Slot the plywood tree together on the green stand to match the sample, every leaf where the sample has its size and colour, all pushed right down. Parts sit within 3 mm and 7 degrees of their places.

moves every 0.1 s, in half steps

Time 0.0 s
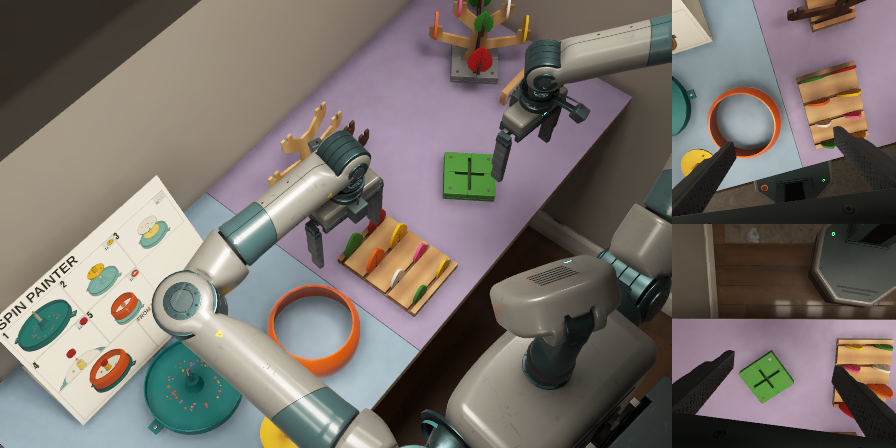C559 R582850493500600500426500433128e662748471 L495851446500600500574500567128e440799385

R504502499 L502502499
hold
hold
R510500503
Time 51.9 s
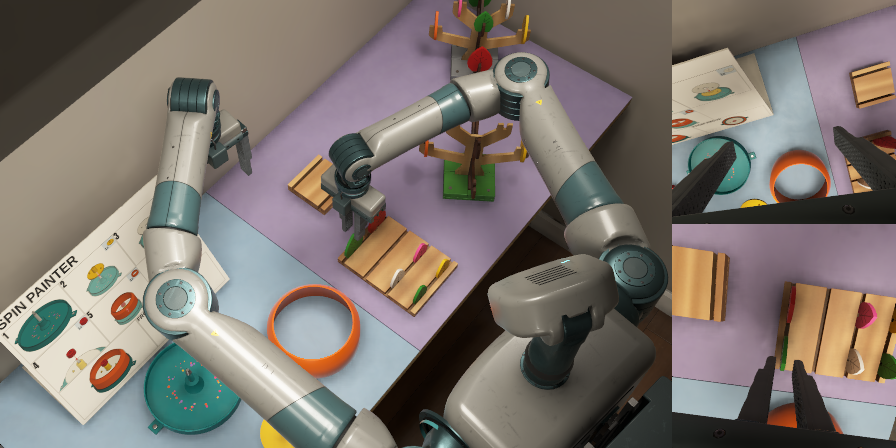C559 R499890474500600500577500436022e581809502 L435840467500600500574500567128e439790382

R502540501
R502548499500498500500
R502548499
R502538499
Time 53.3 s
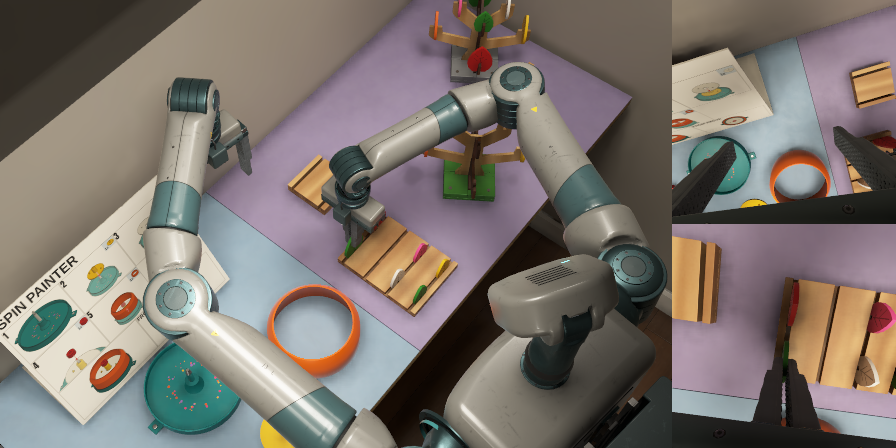C559 R499899474500600500577500436005e580815502 L435840467500600500574500567128e439790382

R504452501500502500500e485478495 Le516512524
R512416510500508500500e498456499 Le516514524
R524392524500514500500e515446505
R542380542500520500500e535444509
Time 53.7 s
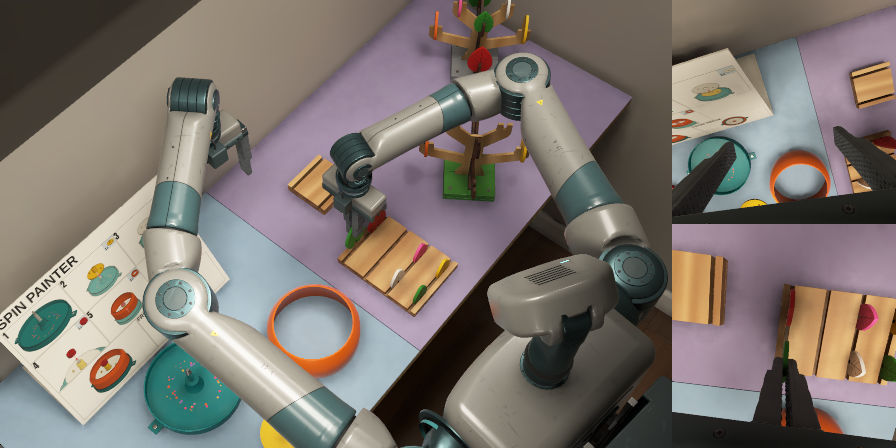C559 R500888476500600500575500434005e583808502 L435840467500600500574500567128e439791382

R558386557498522499500e551446509
R568396571498526499500 Le517508526
R575402577498526499500
R579406583500528500500
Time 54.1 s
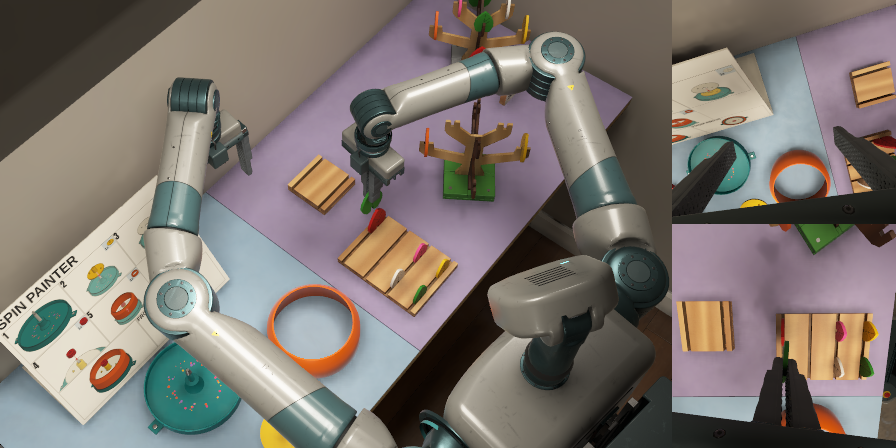C559 R510869486500600500565500424005e596798505 L435840467500600500574500567128e440791382

R581412583501528498500
R582416586501530498500
R582416588501530498500
R584420588500530500500
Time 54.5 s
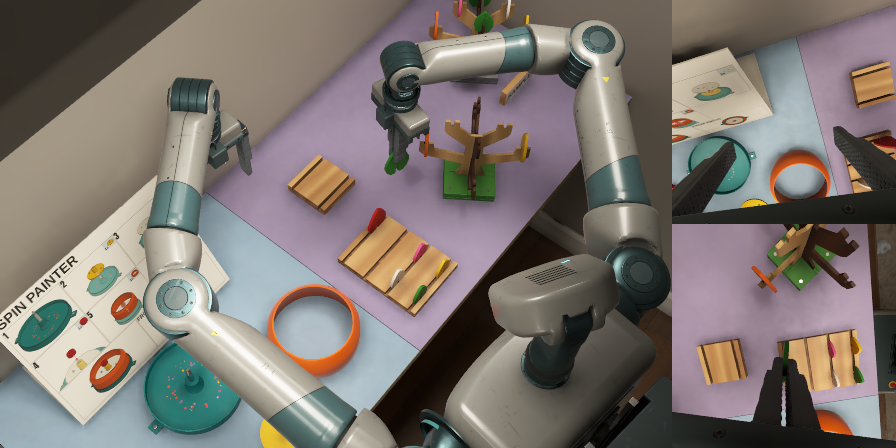C559 R523854501500600500551500414005e612792505 L435840467500600500574500567128e439790382

R585422591500530500500
R587426591500530500500e542480494
R588430594501530498500e531478493
R590436596502530499500
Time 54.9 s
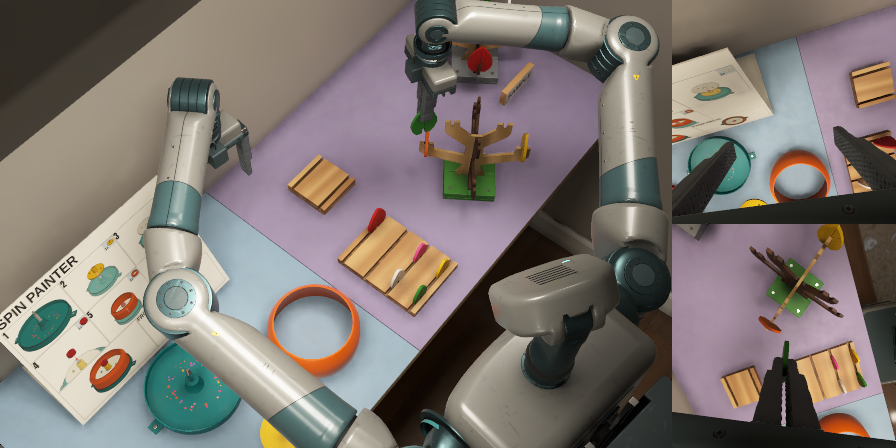C559 R537842516499600499536499407005e624788503 L435840467500600500574500567128e439790382

R594444598502530499500
R597460601502530499500
R598480603500530500500
R595516600500530500500e510512501
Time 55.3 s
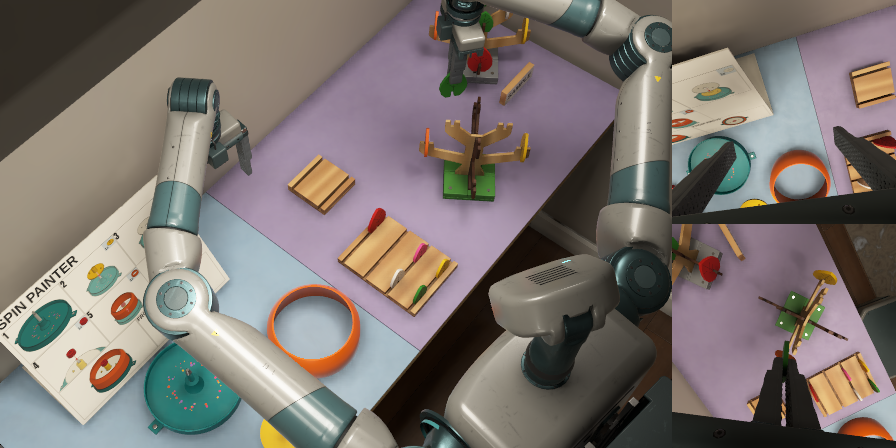C559 R550834530500600500521500402005e634788502 L435839467500600500574500567128e439790382

R589550592500528500500
R571588574502526499500
R556612557502524499500
R537628536502524499500
